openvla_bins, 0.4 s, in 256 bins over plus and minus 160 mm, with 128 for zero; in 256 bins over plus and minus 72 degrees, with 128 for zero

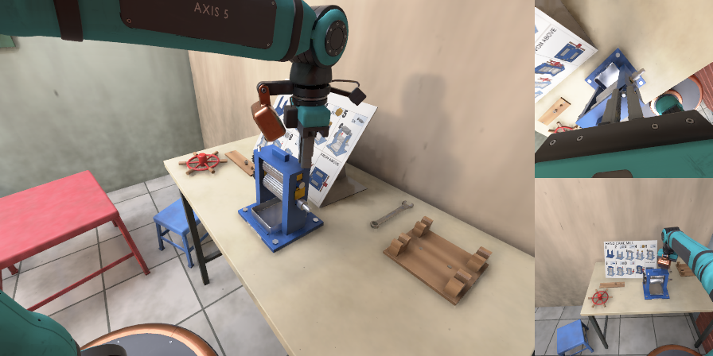R 79 -38 512, 1 84 54, 12 54 -83, 12. Camera 448, -1 -84 -54

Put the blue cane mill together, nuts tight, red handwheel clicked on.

128 128 128 129 165 152 0
